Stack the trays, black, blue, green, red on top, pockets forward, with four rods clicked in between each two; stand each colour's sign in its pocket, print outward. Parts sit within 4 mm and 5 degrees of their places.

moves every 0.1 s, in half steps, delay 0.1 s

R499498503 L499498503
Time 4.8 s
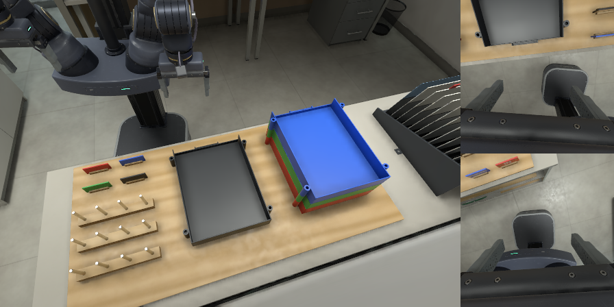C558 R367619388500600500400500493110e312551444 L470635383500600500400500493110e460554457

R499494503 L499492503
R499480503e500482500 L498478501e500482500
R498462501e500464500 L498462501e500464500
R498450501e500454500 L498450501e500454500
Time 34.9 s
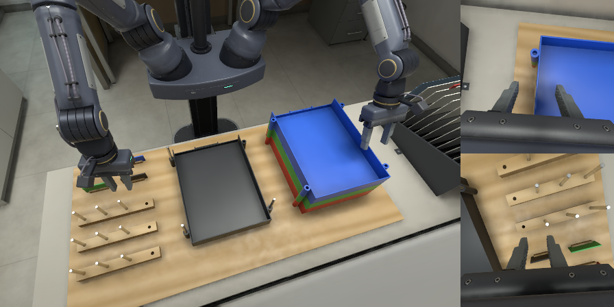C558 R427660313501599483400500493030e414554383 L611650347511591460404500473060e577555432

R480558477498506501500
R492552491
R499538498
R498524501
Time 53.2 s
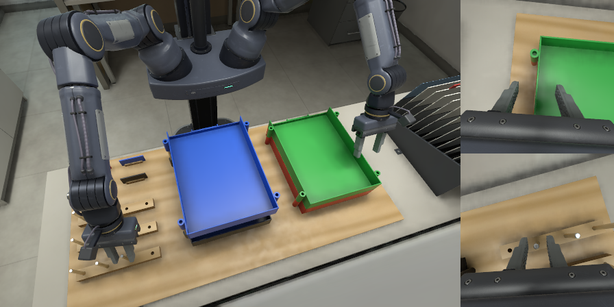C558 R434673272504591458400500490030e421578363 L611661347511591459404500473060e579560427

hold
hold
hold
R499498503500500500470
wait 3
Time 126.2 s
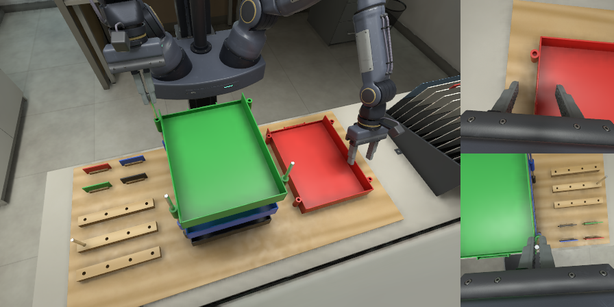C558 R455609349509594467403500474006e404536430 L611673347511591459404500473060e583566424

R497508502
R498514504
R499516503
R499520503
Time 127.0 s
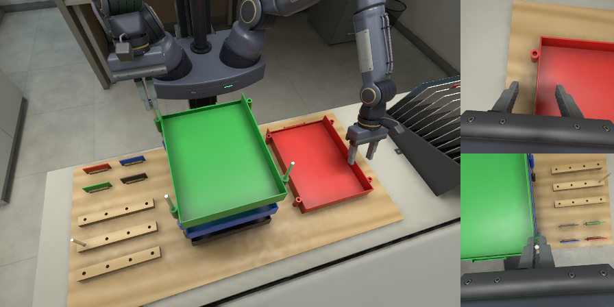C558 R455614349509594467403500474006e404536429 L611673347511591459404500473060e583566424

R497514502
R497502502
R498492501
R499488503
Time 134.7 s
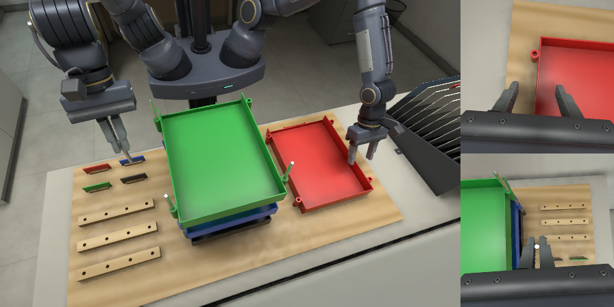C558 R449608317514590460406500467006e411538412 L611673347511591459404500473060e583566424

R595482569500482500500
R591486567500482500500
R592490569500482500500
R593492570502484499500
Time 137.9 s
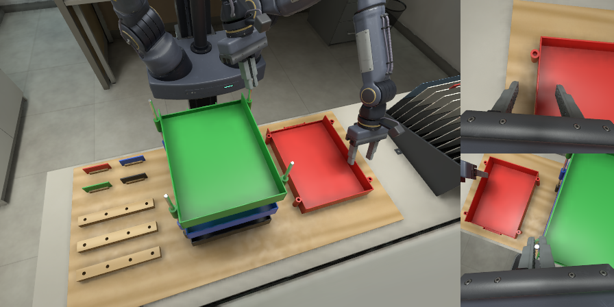C558 R517613367527590467423500436006e429536410 L611673347511591459404500473060e583566424

R497516502
hold
hold
R497502499
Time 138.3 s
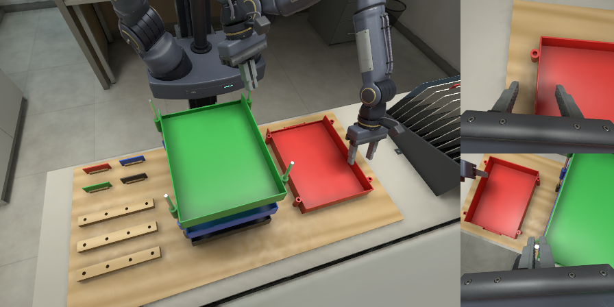C558 R517614367528590467423500436006e430536410 L611673347511591459404500473060e583566424

R496490501
R497488502
R497488502
hold
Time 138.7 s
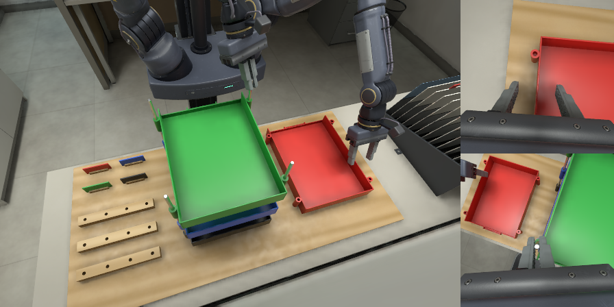C558 R517613367527591468423500436006e429536410 L611673346511591459404500473060e583566424

hold
R498500501498500501540
R498506501498500501540
R497504502500500500540
R497500502500500500540
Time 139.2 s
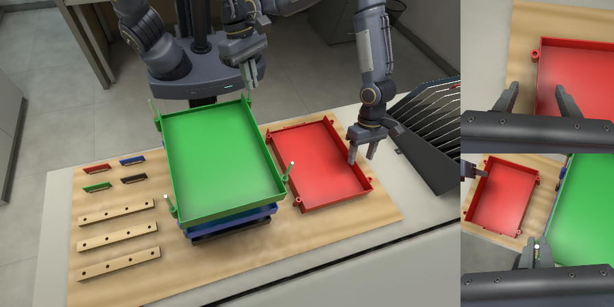C558 R517614367527591468423500436006e430536410 L611673347511591459404500473060e583566424

R497496502500500500539
R498488501
R498470501
R506456501
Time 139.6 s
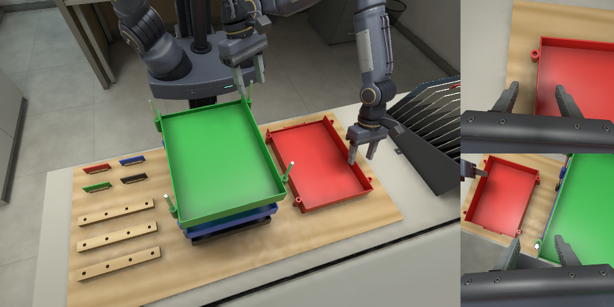C558 R517613367527591468423500436059e429536410 L611673347511591459404500473060e583566424

R533450495497504499500
R566456491497508499500
R586490485497514499500
R586530485496516498500
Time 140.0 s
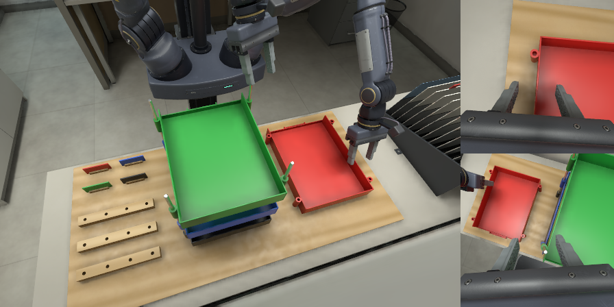C558 R526603366526590466421500439059e439538407 L611673347511591459404500473060e583566424

R572568486496520498500
R551588491496520498500
R534600494495522496500
R524606496495522496500
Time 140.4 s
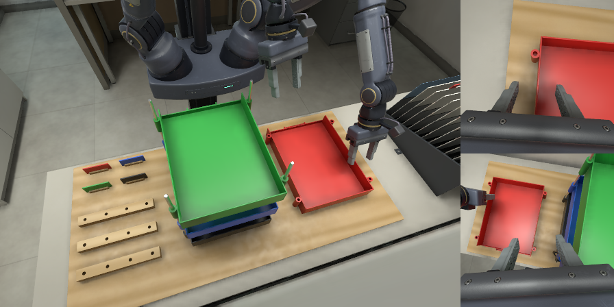C558 R540615363522590461414499449059e453541405 L611673347511591459404500473060e583566424

R515608497495520496500
R509610496496520498500
R505608497496518498500
R503608501496516498500
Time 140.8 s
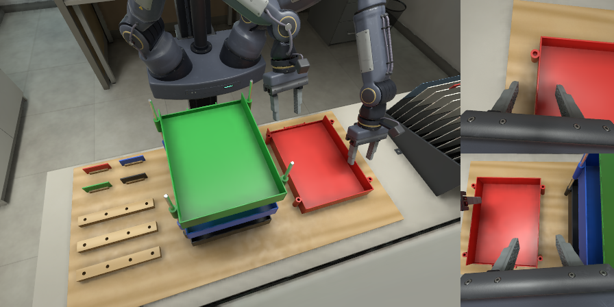C558 R545641362516588455406499465059e472549405 L611673347511591459404500473060e583566424

R498604501496512498500
R498598501499508498500e558546498
R498582501499504498500e546542494
R496568501
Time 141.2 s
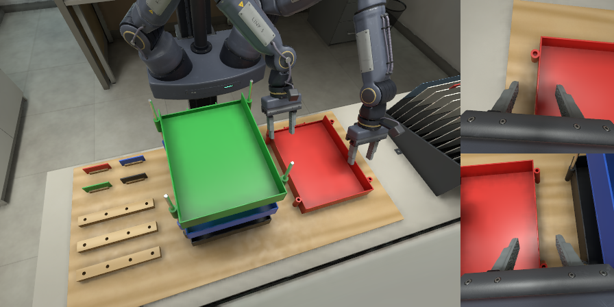C558 R545663362514587452404500472059e484558406 L611673347511591459404500473060e583566424

R497546502
R497530502
R498514501
hold
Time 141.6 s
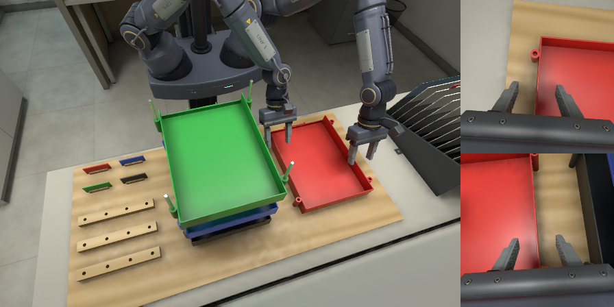C558 R545672361514586452404500473059e488562407 L611673347511591459404500473060e583566424

hold
hold
R497524502500500500460 L498524501500498500460
R498548501500500500460 L498548501500498500460
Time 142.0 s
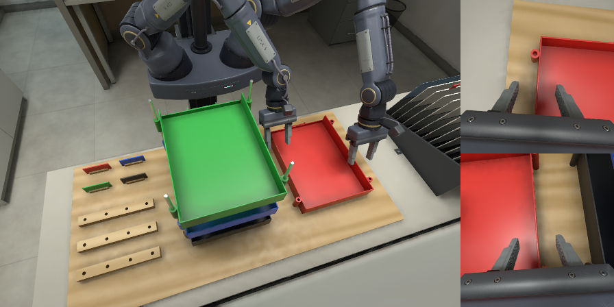C558 R545673361514586452404500473059e489562407 L611673346511591459404500473060e583566424

R498552501500500500460 L497554502500500500460
R498540501 L498540501
R497526502500500500460 L497524502499500498460
R497512502500500500462 L497510502500500500460
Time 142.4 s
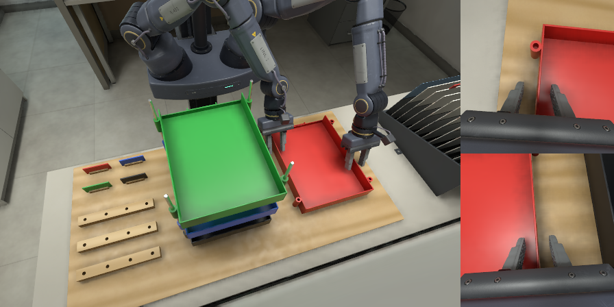C558 R545684361513587452404500473024e495569408 L611684347511591459404500473029e585572420

L497500502500500500471
hold
L498498501
hold
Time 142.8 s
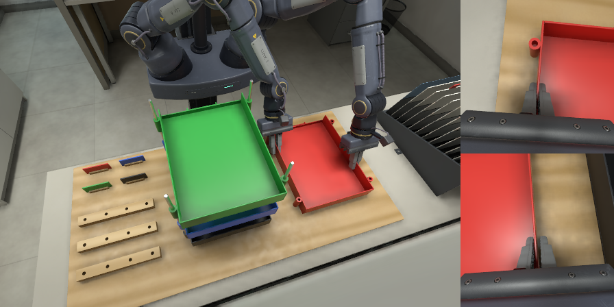C558 R545684362514587452404500473004e495569408 L611684347511591459404500473003e585573420

hold
R496494501 L498494501
R496476501 L498476501
R496450501 L498450501
R497424502 L499420503e492460532
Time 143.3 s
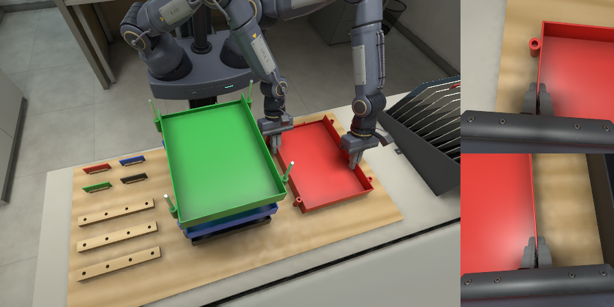C558 R545683361513587452404500472003e494568407 L611683347511591459404499472003e585572420

R497406502 L498402501e489454538
R497394499 L500392500
R497388499 L500386500
R496388501 L498384501
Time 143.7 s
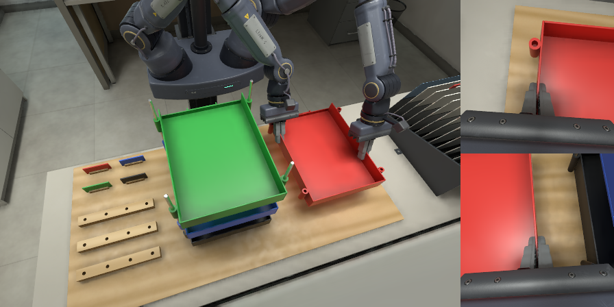C558 R545661362513587452404499472003e481555406 L611662347511591460404499472003e581559430

R496388501 L498384501
R497388499 L499384503
R497388499 L498384501
R490386499e451472501 L492384498
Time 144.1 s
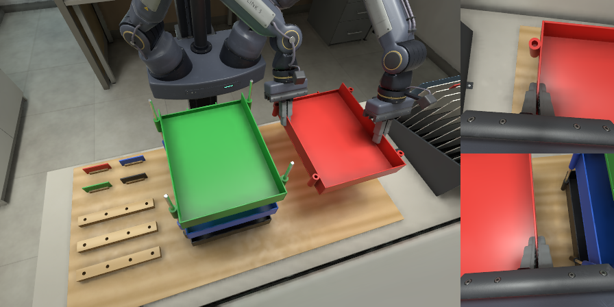C558 R545641362513587452404500472003e473549407 L611642347511591460404500472003e577553435

R482388498 L483386496
R468392492 L471388492
R456396488 L459394491
R438408485 L441404486
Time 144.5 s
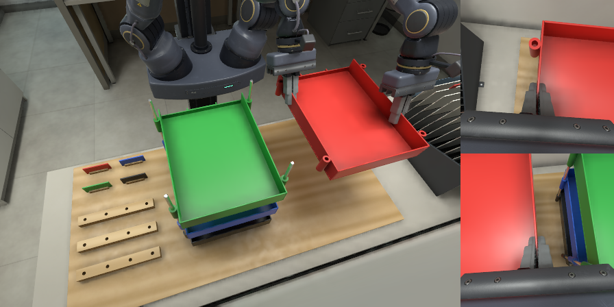C558 R542618361513587452404500472003e462543408 L608619346511591460404500472003e572547440

R426416481 L427414483
R412432478 L415430479
R405444476 L405442476
R398458475 L402456473
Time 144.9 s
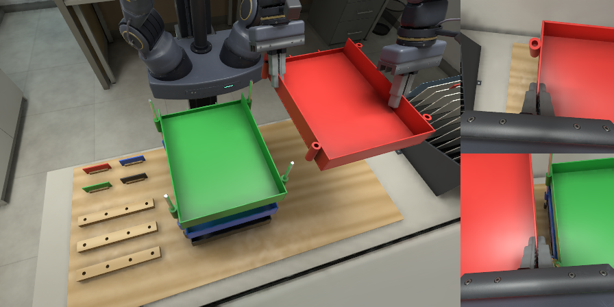C558 R528601357514587452404500472003e446537411 L594601342511591460404500472003e566544441

R394468473 L397468474
R392478473 L393478472
R389486472 L391486471
R387494473 L391494471
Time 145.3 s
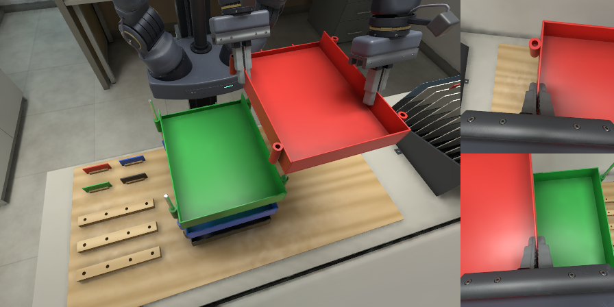C558 R504594350514586452404500472003e425535416 L570594335512591460404500472003e558542436

R390500474 L392500473
R389506472 L392506473
R393510474 L396510472
R398514475 L402514473
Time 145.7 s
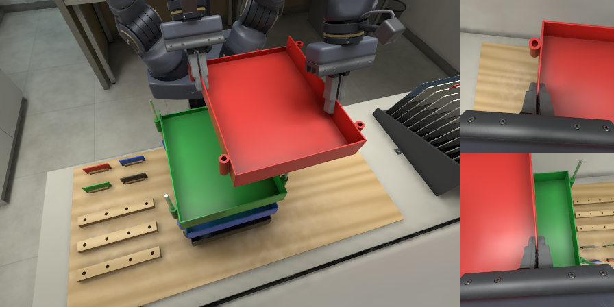C558 R481595343515586452404500471003e412535423 L547595329512591460404500472003e550542429

R407516477 L408518476
R423518481 L426518481
R441518486 L444518487
R465516494 L468516492e492510484
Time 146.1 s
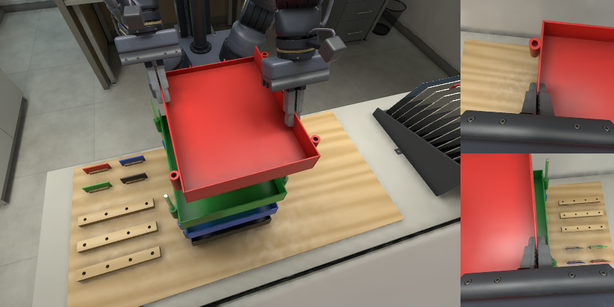C558 R464599338515586452404501472003e406536428 L530599324512591460404500472003e543544423

R482514498 L485516495e501508490
L497508499
hold
hold
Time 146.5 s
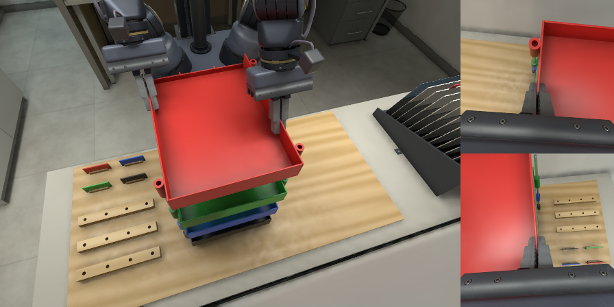C558 R460601337514586451404500472003e406536428 L526601323512591460404500472003e543545421

R501506504 L504506502
R502514503 L504514502
R502518503 L504518499
R502518503 L503518501
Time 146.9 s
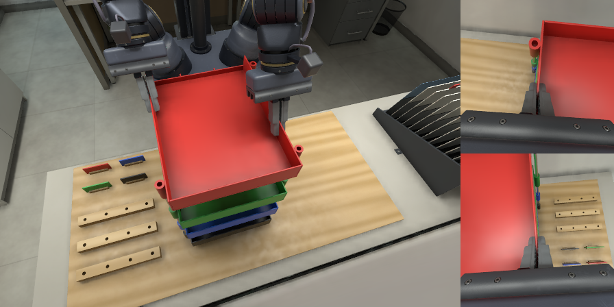C558 R460603337514586451404500472003e406536428 L526603323512591460404500472003e543545421

R502518503 L504518502
R501516502 L504516502
R499512503 L503512501
R499508503 L501510502
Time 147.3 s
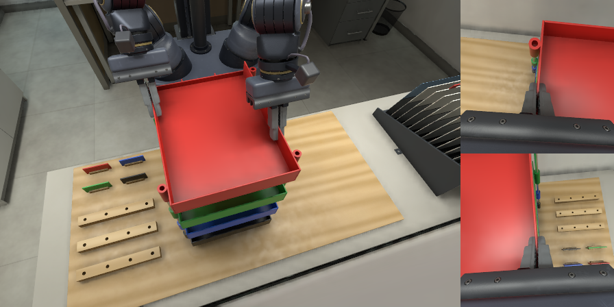C558 R460607337514586451404500472003e407536427 L526607323512591460404500472003e543545421

R501504504
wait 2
R499500503500502500540 L503500501497502499540
R499500503500502500540 L503498501497502499540
R501500502500502500540 L503498501497502499540
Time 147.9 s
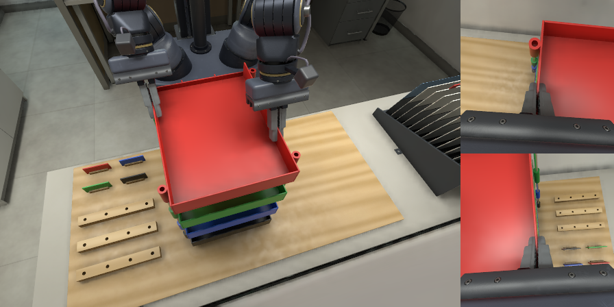C558 R460608338514586452404500473003e407536427 L527608323512591460404500472008e543546421

R502498503500500500540 L501498502497500499540
R502494503500500500540 L499496503500500500537
R502486503500500500540 L499490503
R502468503500500500540 L499472503
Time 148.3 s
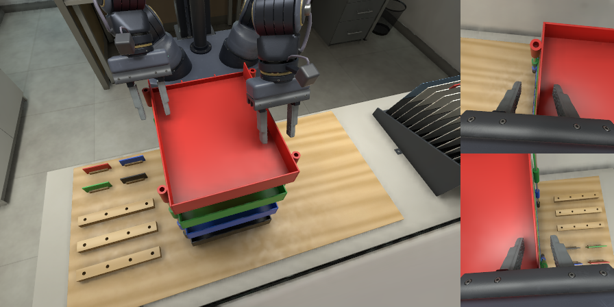C558 R460607338514587452404500473047e407536427 L527607323512591460404500473058e544545421

R498448501500500500540 L503452505
R476432489497500499528 L520440516
R453428476494500499500 L540438529
R429452465492500498500 L567452545
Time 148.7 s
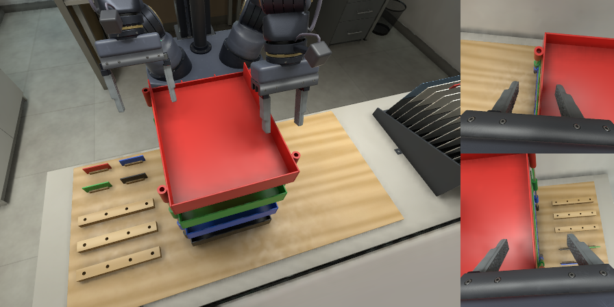C558 R457596336514586451404500473096e405536428 L529597324512591460404500473059e544544423

R419490460491500497500 L582472556
R424538461489500498500 L592490562
R439574468486500497500 L594498561
R459596477486500497500 L592506562
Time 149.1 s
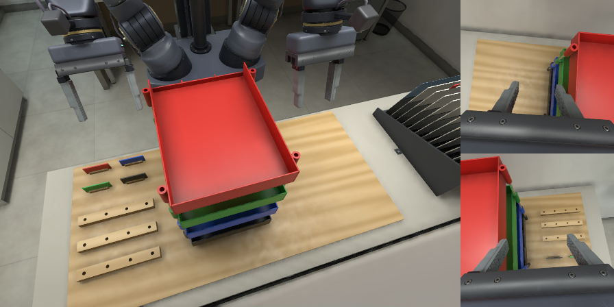C558 R441600326516581444404500472096e403537431 L549592337511591459404500473059e553539439

R467606483486500497500 L594510563
R479610490486500497500 L592512562
R487610494488500496500 L591514560
R491610497489500498500 L590518561
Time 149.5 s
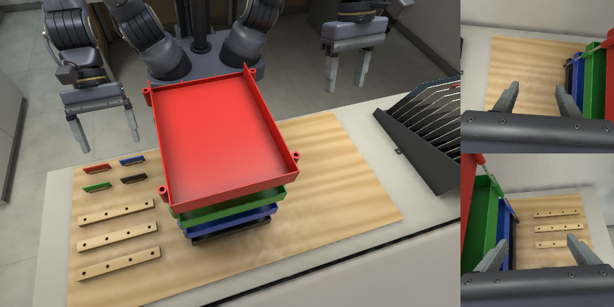C558 R436620323518576438404500472096e405536427 L566595348511591459404500473059e558538449

R493608497489500498500 L589520559
R496606498492500498500 L584522555
R496602501494500499500 L577522553
R499588503496500498500 L562522543
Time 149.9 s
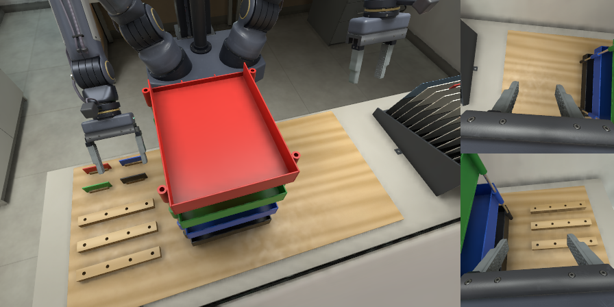C558 R434646322519571433404500472096e409541406 L586600362511591459404500473059e560537461

R499568503 L547520532
R501548502 L526518519
R499532503 L511516510
R498516501 L501512504
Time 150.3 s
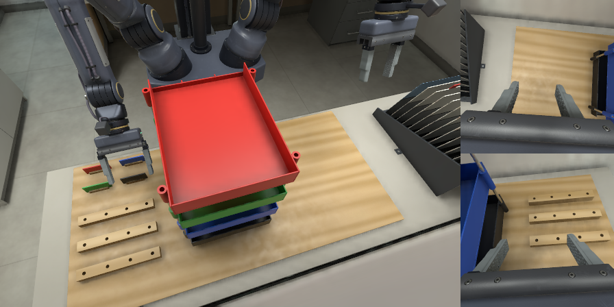C558 R434658322520571432404500472096e410546396 L593604366511591459404500473059e560537463

hold
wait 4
R501498502
hold
hold
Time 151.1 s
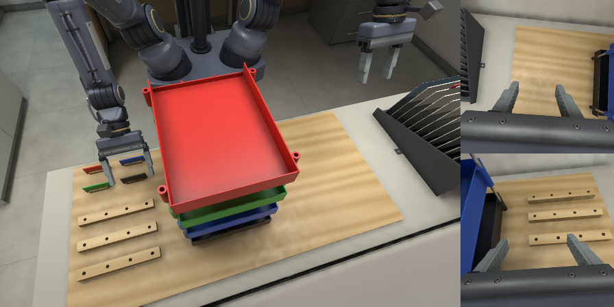C558 R435658322520571432404500472096e410547395 L593605366511591460404500473059e560537463

hold
B498497500
B492490500
B482481501
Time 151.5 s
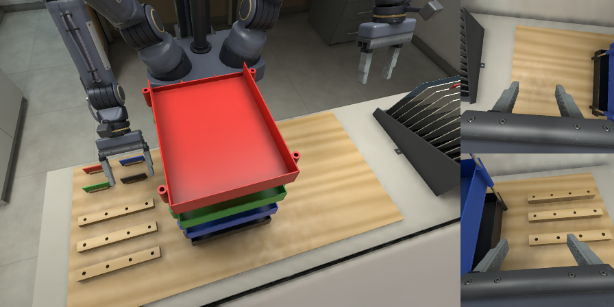C558 R434658322520571432404500472096e410547395 L592605366511591460404500473059e560537463

B473471502
B467463502
B461456502
B458453502
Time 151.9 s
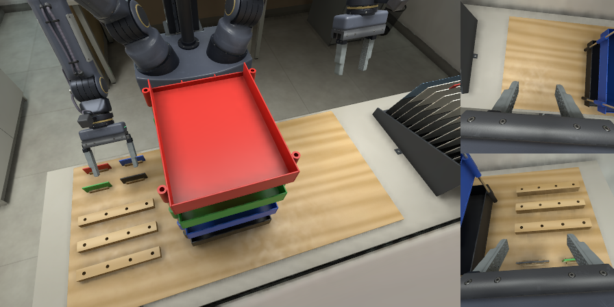C558 R419658330520571432404500472096e396547402 L577605375512591460404500472059e546537470

B457452502
B461455502
R503500501 B464459502
B470466502
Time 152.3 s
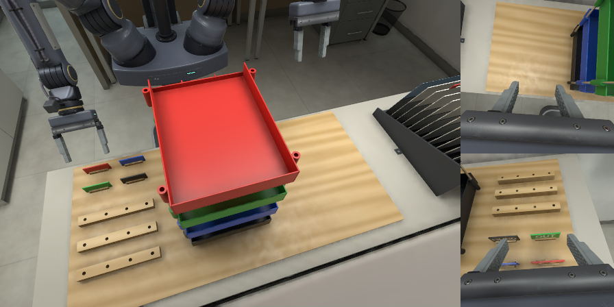C558 R393658342521571432404501471096e368547415 L551605388512591460404500472059e518537484

B477475502
B486484501
hold
hold
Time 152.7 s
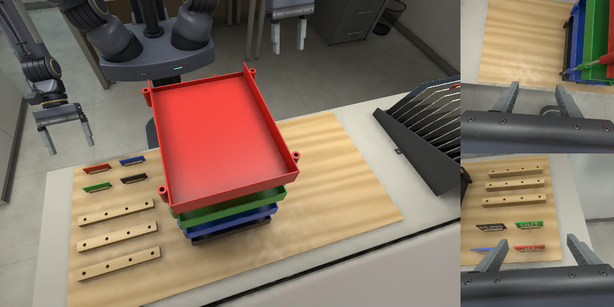C558 R385658347521570432404501471096e360547419 L542605393512591460404500471059e508537489

hold
L499498503
hold
hold
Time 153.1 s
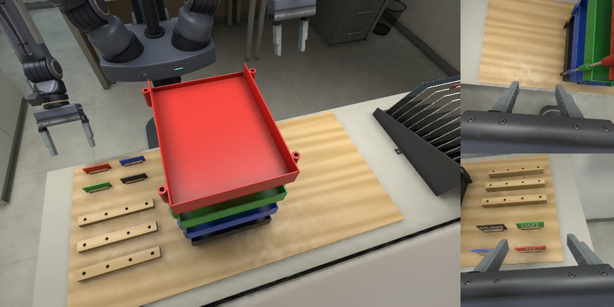C558 R385658347521571432404500471096e360547419 L543605393512591460404500471059e509537489

hold
hold
R510518501
R522540500
R526566500
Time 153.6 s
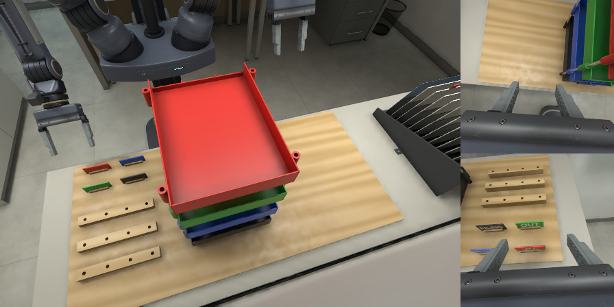C558 R386659347521571432404500471096e360547417 L543605393512591460404500471059e509537489

R524580501
R519578497
R512564492
R508544490500502500500
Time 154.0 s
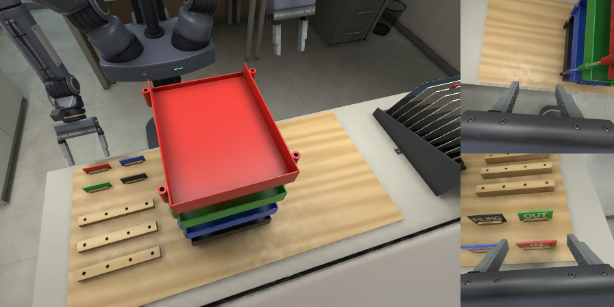C558 R392677346521571432404500471096e368561400 L543605393512591460404500471059e509537489

R505524490
R504510495
hold
hold
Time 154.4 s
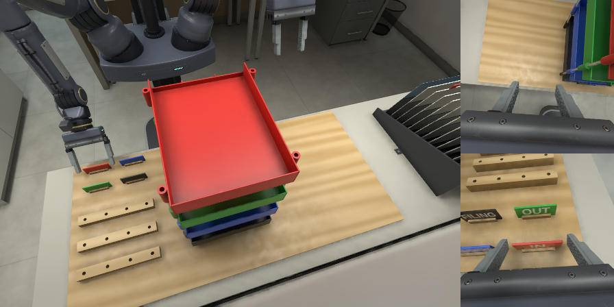C558 R393682344520571432404500472096e369564397 L543605393512591460404500471059e509537489

R498498501500500500479
hold
hold
hold
hold
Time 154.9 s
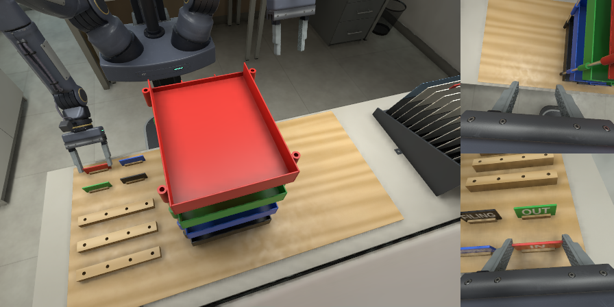C558 R392682344520571432404500472079e369564397 L543605393512591460404500471059e509537489

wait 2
Re525498498
Re550496496
Re564496496
Re567498497
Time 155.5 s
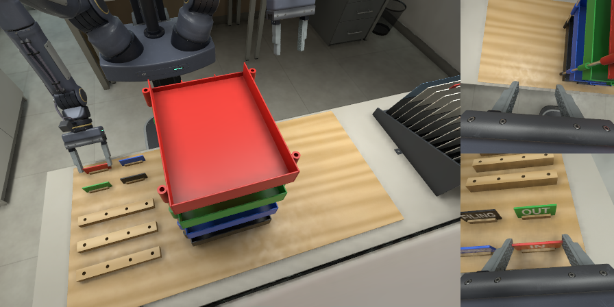C558 R392682344520571432404500472079e374563397 L543605393512591460404500471059e509537489

Re568502499
Re572506501
R499488503e551496510
R499470503e516478521
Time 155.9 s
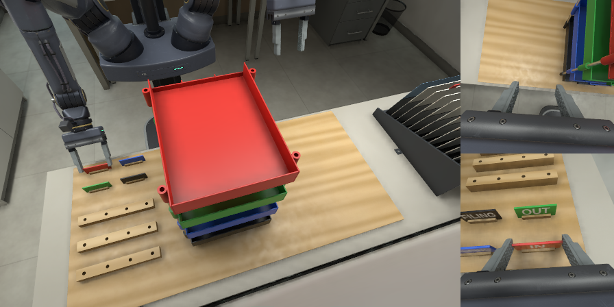C558 R393682344520571432404500472079e390563397 L543605393512591460404500471059e509537489

R509446506e497454540
R522426512e496438560
R540416522
R553418527499500503500
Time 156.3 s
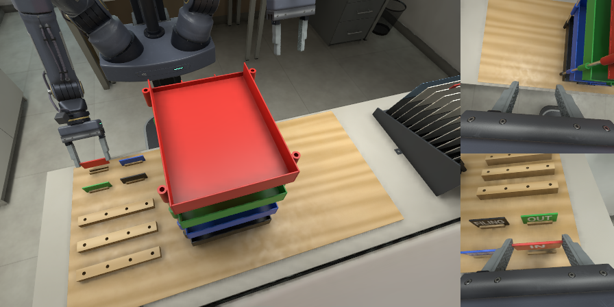C558 R395672345520571432404500472079e390555405 L543605393512591460404500471059e509537489

R560420530
R566422531499500503500
R569422534
R572424534498500501500
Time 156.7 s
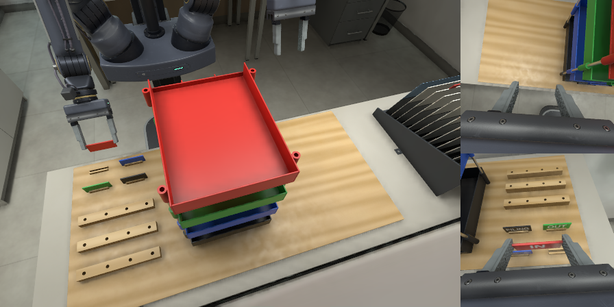C558 R407655351519571432404499472079e394542423 L543605393512591460404500471059e509537489

R574428533498500501500
R577428534498498504500
R576430532
R578430533
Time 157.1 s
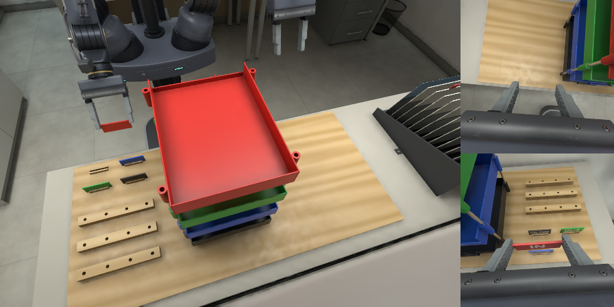C558 R424638359518571432404496471079e404536450 L543605393512591460404500471059e509537489

R578432533499500503500
R578432533
R579434530498500504500e530514571
R578436528e525514557
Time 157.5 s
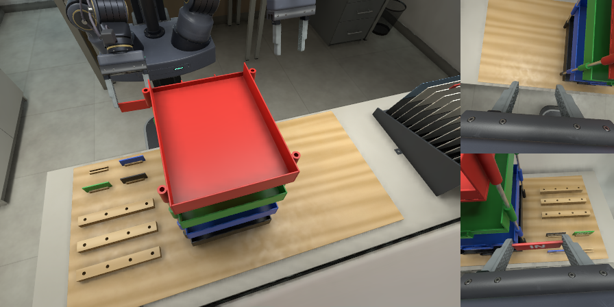C558 R441623366517571431404495472079e411537468 L543605393512591460404500471059e509537489

R580436527e524514549
R581438526498500501500e515510531
R583438525499500503500e504504509
R584438519e503502493
